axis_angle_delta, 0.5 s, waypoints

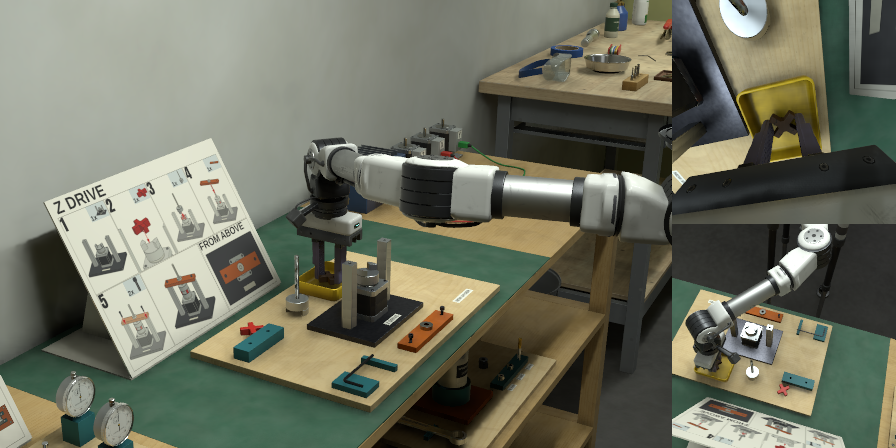R 885 -109 41, 0 -1 -100, 100 0 0, 31. Base. Camera 24 1317 761, 48 -81 -35, -86 -51 0

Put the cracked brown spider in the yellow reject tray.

position: 0.0 0.0 -0.8; gripper: 4.6
base: 0.0 0.0 0.0
